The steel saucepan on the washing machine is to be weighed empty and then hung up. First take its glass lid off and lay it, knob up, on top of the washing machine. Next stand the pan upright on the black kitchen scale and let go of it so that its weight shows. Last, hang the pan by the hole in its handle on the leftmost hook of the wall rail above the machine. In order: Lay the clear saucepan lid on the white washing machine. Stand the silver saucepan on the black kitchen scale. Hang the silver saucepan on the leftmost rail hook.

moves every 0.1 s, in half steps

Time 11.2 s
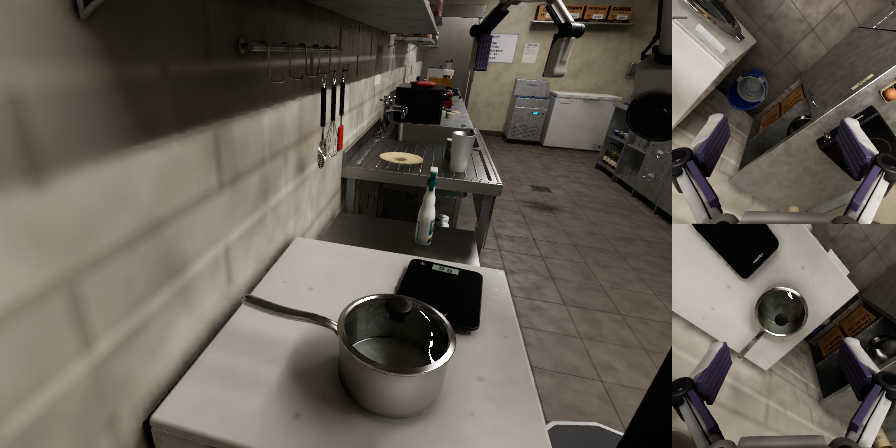C525 R554506377500600500550500413096e622437416 L616506270500600500550500413096e684437309

R502498501500500500471 L502498501
R500498500498502503500 L502498501
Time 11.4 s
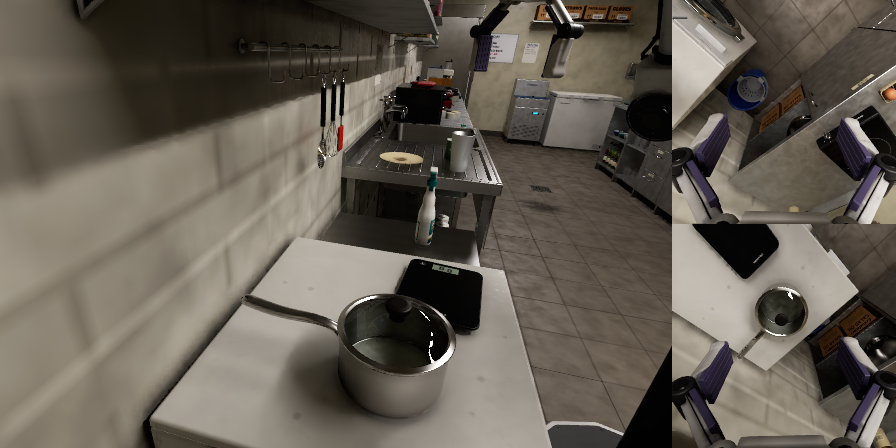C525 R554506377500600500550500413088e622437416 L616506270500600500550500413096e684437309

R497498498497508508500
R492498497495514514500
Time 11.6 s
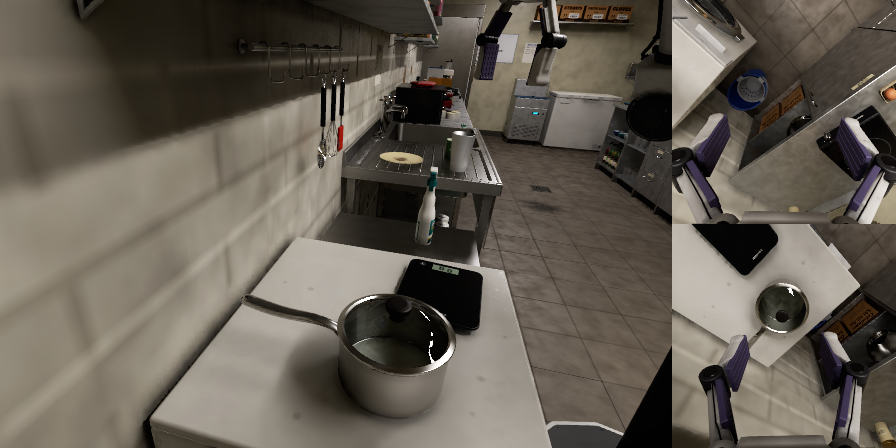C525 R553506377497600499547500412067e622437416 L616506270500600500550500413096e684437309

R488498496494520518500
R486498495493524522500
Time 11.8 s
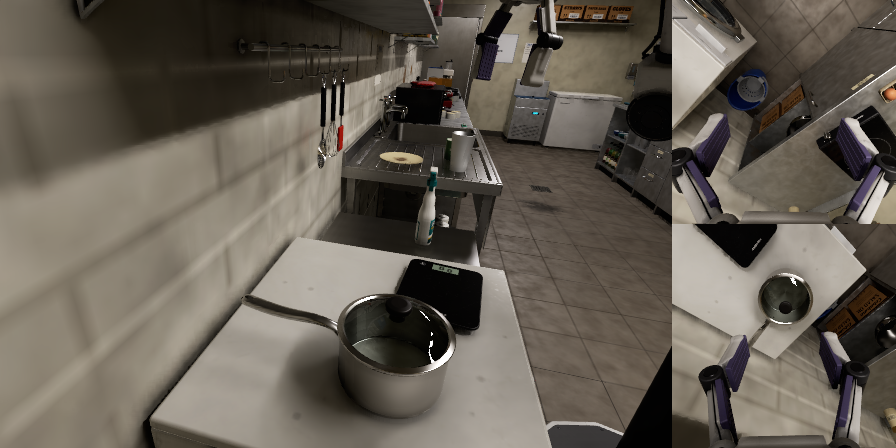C525 R552506376492600497542501409067e624436417 L616506270500600500550500413096e684437309

R483498492491524526500
R483498492491524526500
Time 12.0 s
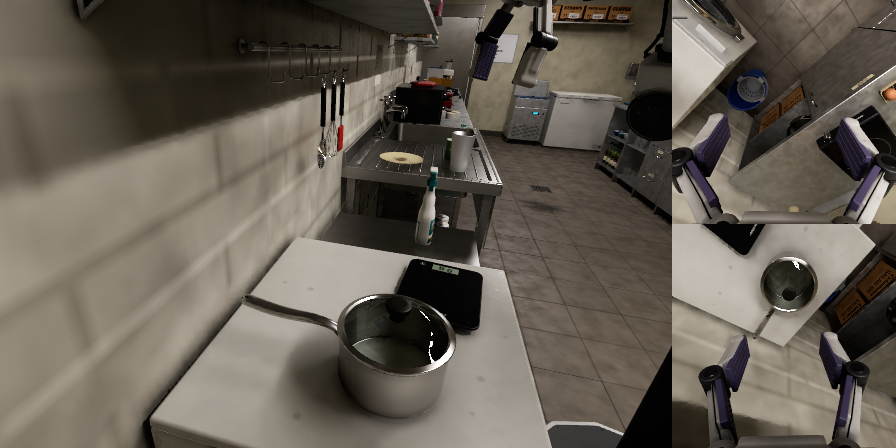C525 R550506375483598496534502406067e627435417 L616506270500600500550500413096e684437309

R484498495489524524500
R486496495492522521500
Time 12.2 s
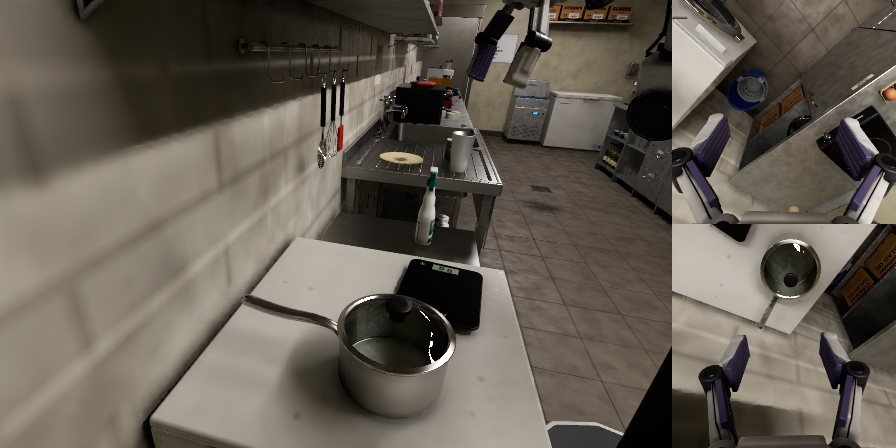C525 R548506375475597494526501403067e629434417 L616506269500600500550500413096e684437309

R490496497492516517500
R494498498497510510500
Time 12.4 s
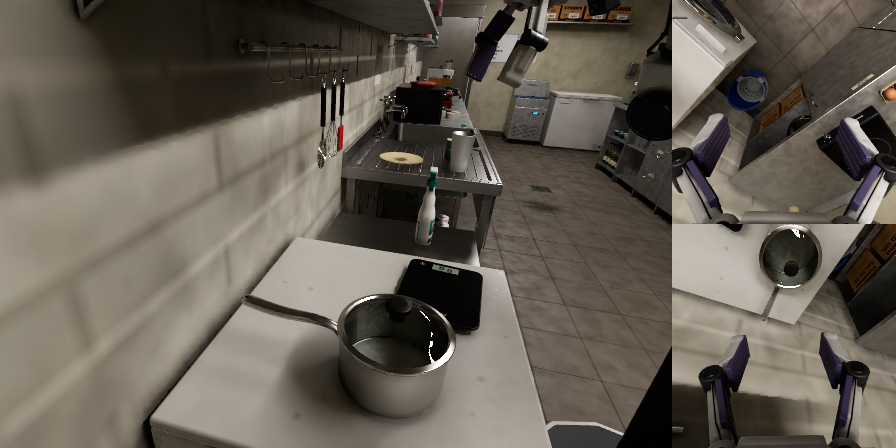C525 R547506374467594494519500402067e630434416 L616506269500600500550500413096e684437309

hold
hold
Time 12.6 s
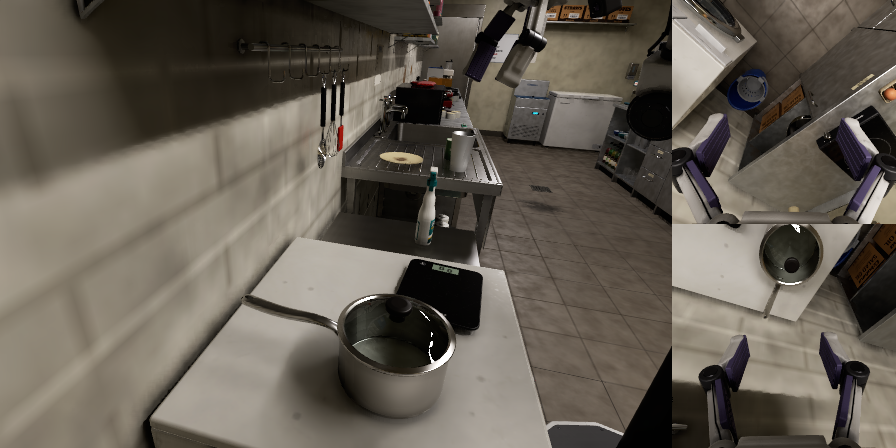C525 R546506374466594494517500402067e631434416 L616506270500600500550500413096e684437309

R503498502
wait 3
R503498502
R505498504
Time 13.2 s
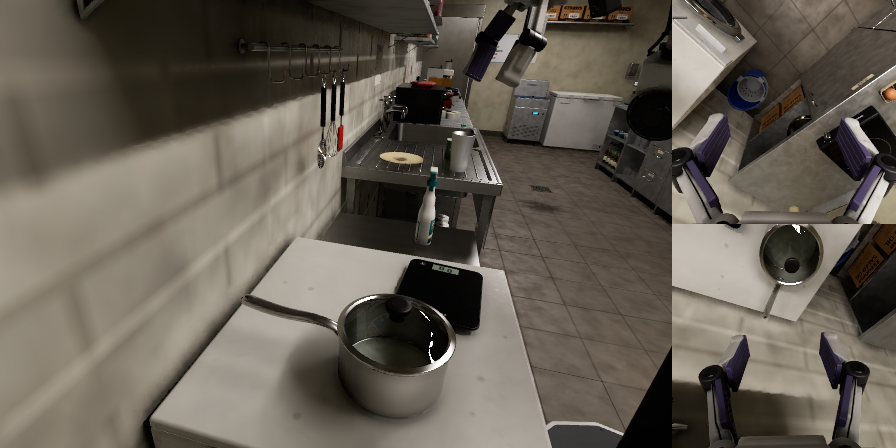C525 R546506374466594494518500402067e631434416 L616506270500600500550500413096e684437309

hold
hold
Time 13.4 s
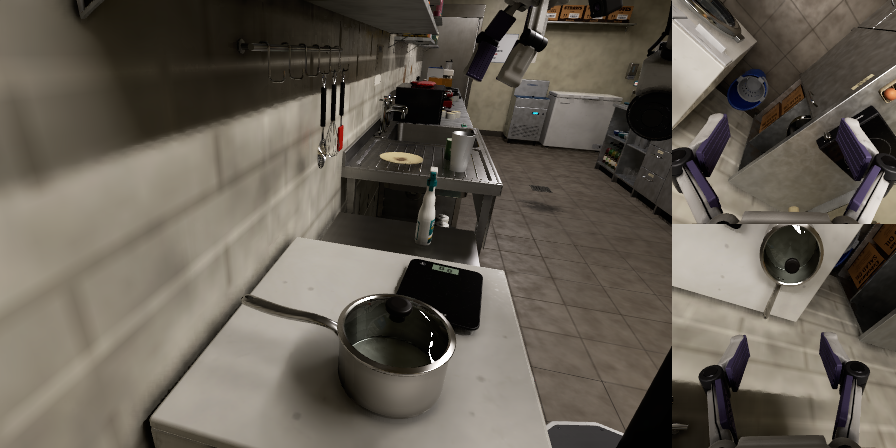C525 R547506374466594494518500402067e631434416 L616506270500600500550500413096e684437309

hold
R497522498500502500500
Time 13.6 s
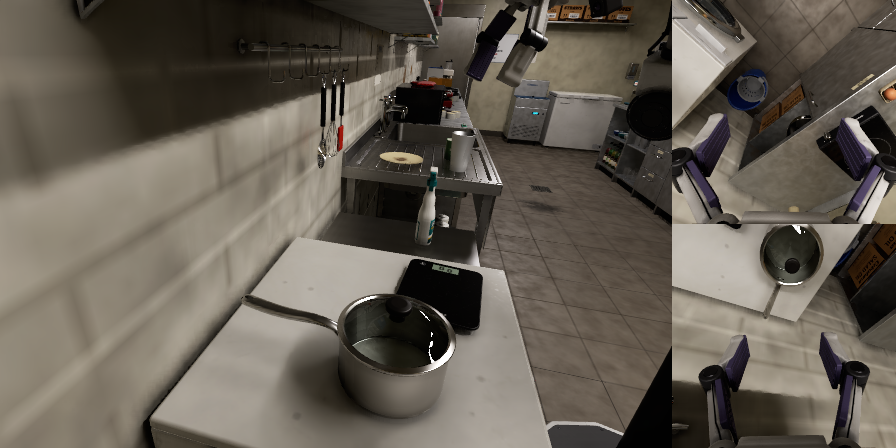C525 R547506374466594494517500402067e631434416 L616506270500600500550500413096e684437309

R490548493500504500500
R483576490500506500500
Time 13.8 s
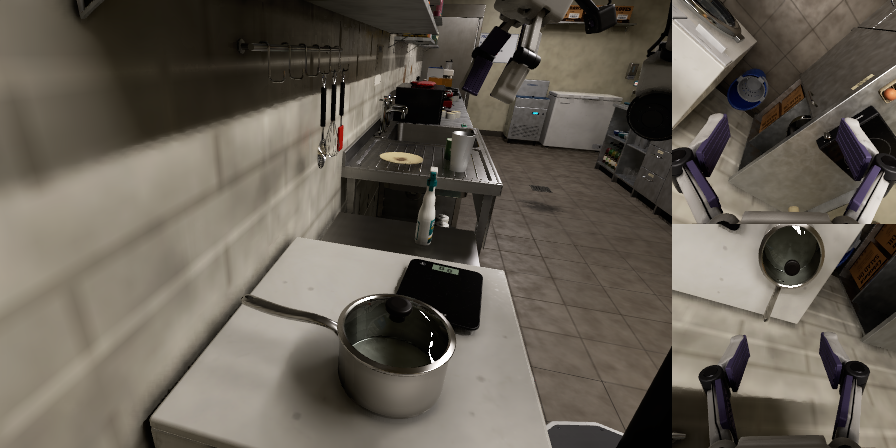C525 R545512373466594495516500401067e629435414 L616506270500600500550500413096e684437309

R478592489500506500500
R478606489500508500500
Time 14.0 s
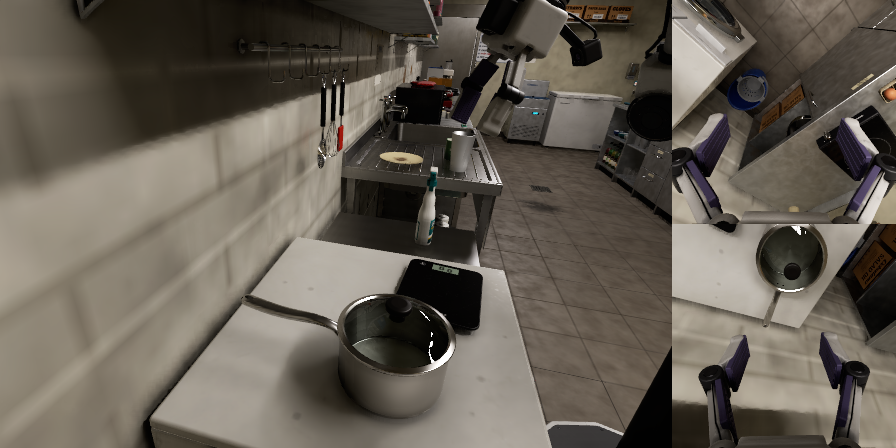C525 R543522372467594496513500401067e625437411 L616506269500600500550500413096e684437309

R478608486499508502500
R478610486499508502500
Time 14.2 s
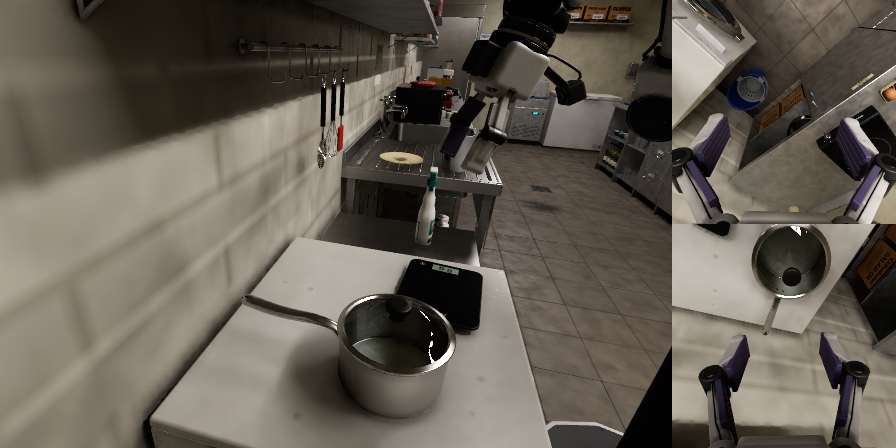C525 R540534370466594497510500401067e619441407 L616507269500600500550500413096e684437309

R480608487499508502500
R480608487499508502500
